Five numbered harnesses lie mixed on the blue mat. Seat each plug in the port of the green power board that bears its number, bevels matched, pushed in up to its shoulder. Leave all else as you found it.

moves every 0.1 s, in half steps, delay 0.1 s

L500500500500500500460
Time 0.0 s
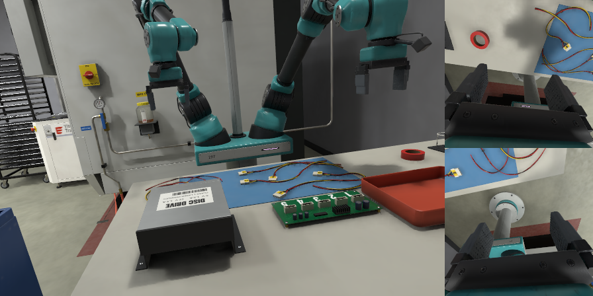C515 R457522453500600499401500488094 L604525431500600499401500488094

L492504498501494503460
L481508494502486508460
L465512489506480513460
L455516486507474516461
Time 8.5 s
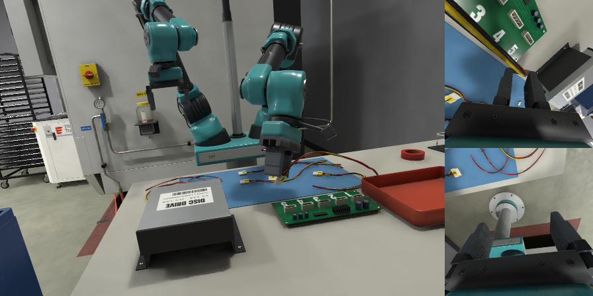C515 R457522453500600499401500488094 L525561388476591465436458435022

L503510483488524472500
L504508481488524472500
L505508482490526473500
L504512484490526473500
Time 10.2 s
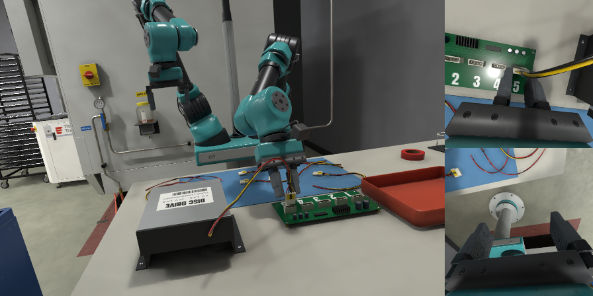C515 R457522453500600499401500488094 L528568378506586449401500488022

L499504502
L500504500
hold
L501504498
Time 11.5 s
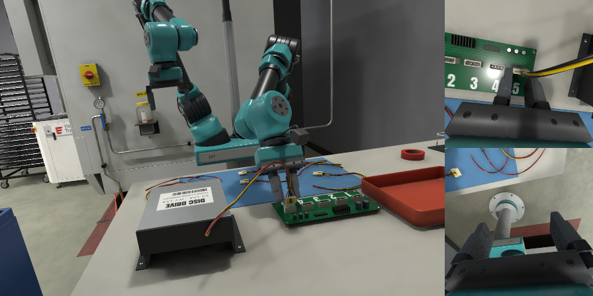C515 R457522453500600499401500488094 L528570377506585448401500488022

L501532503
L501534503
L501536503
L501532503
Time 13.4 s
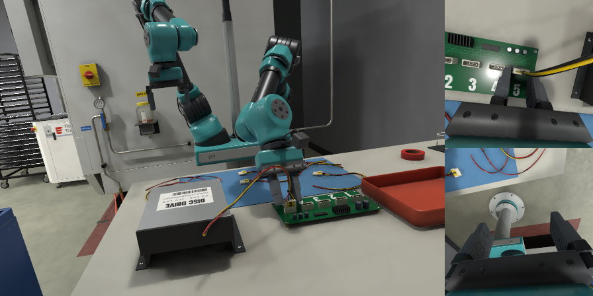C515 R457522453500600499401500488094 L528572377506585448401500488027

L499488511
L496478519
L496472523502498501509
L497472517506494506500
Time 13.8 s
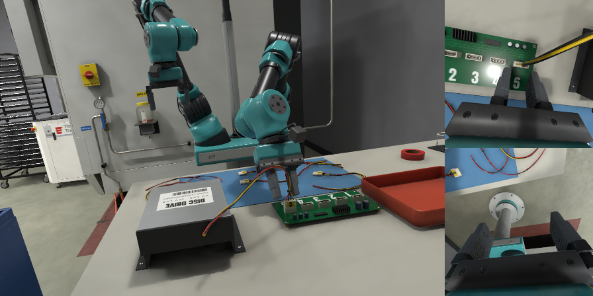C515 R457522453500600499401500488094 L528568380506585449401500488027

L497478510511490513500
L491478516515484518500
L485478526520480521500
L482484531521480524500
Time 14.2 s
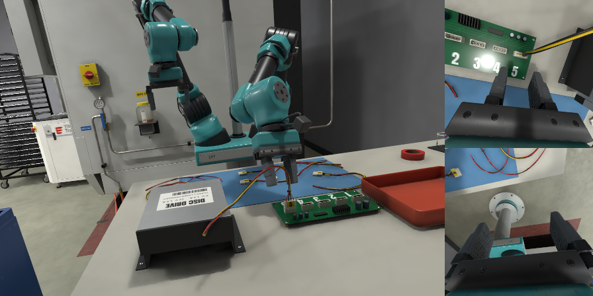C515 R457522453500600499401500488094 L526563384501590457403491478036

L484492532523480525500
L483494534523478525500
L483494534521478524500
L484496532521480524500
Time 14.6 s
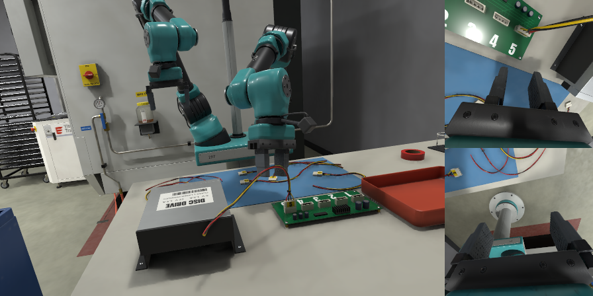C515 R457522453500600499401500488094 L523561391490595471411478460036

L484498532523480525500
L484498532521480524500
L486498533521478524500
L487500532524480523500
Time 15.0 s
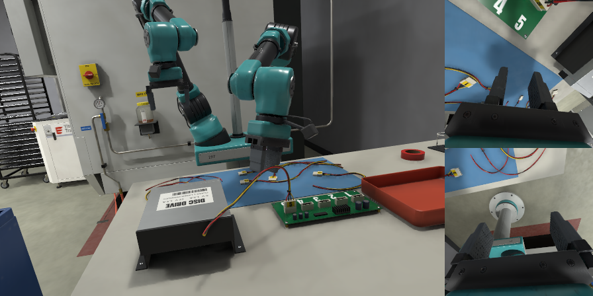C515 R457522453500600499401500488094 L519560399475595483424470442036

L488500530523480525500
L488500530521480524500
L487500532521478524500
L485500531523478525500
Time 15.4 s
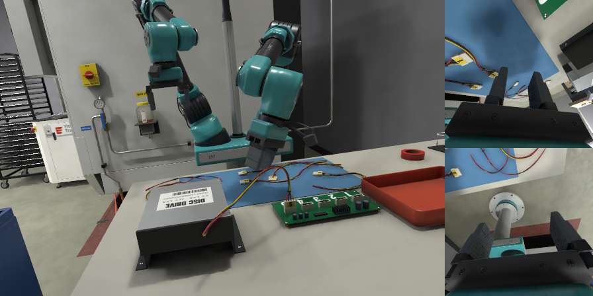C515 R457522453500600499401500488094 L516560405460592493440469427036

L488502530523480525500
L489504528521480524500
L489504528521480524500
L489504528521480524500
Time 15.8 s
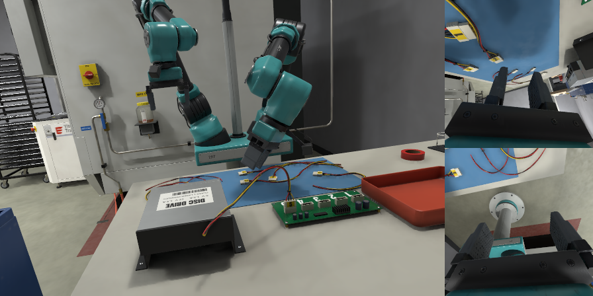C515 R457522453500600499401500488094 L513561412444583500459472413036

L490506529521480524500
L491508527523478525500
L492510526523478525500
L491514525521480524500
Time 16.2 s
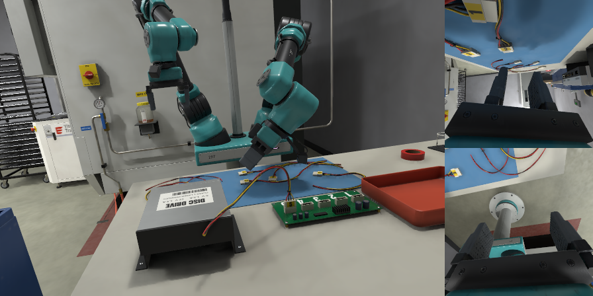C515 R457522453500600499401500488094 L510562418430571502478481404036

L493518521521480524500
L496522516520478525500
L499522506519480523500
L502518501515486518500
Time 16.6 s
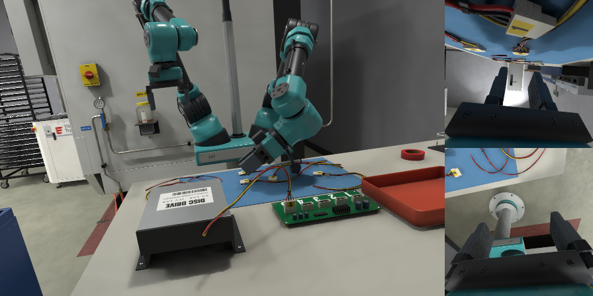C515 R457522453500600499401500488094 L509566422418557499497494400036

L500512500510492510500
L502506501504496505500
L500502500
hold
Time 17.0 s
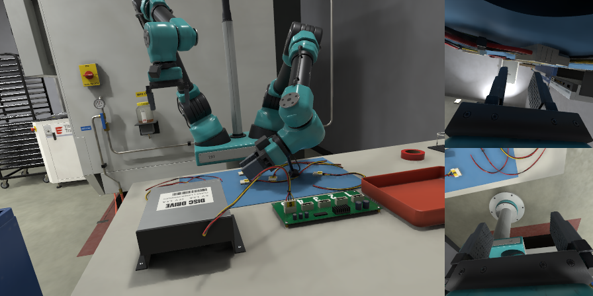C515 R457522453500600499401500488094 L509569422414551498502500400036

hold
hold
L500506500500498500493
L498512499500496500500
L498516499
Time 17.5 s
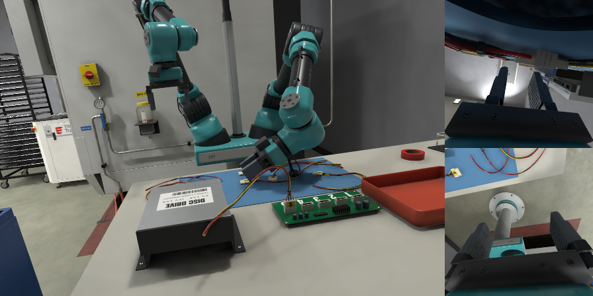C515 R457522453500600499401500488094 L509570422414551497504500400031

L498516499500498500500
L500512500
L500508500
L500506500
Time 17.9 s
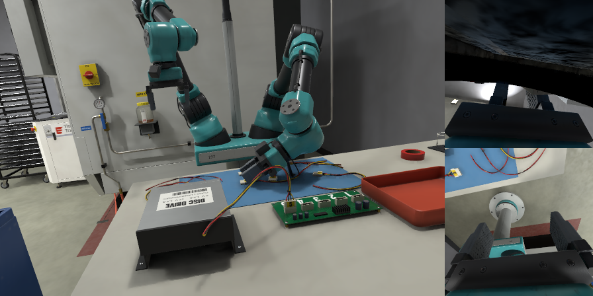C515 R457522453500600499401500488094 L509573422414551496505500400029

hold
L500502500
L500502500500500500471
hold
hold
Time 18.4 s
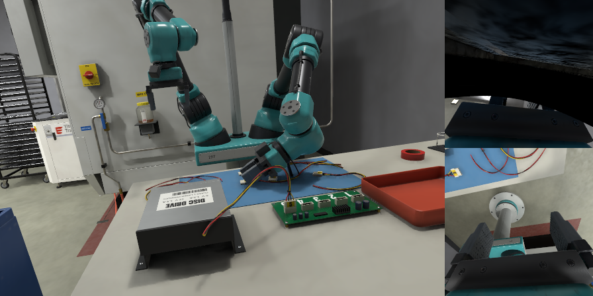C515 R457522453500600499401500488094 L509573422414551496505500400024

hold
hold
hold
L499490502
L500478500501500498500
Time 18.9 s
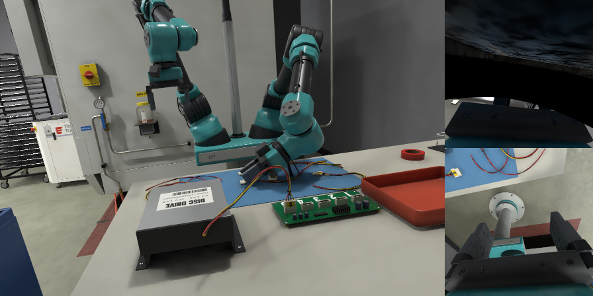C515 R457522453500600499401500488094 L509573422414551496505500400022

L503466499495504493500
L506462497489512487500
L511462493485516482500
L517468487481520477500
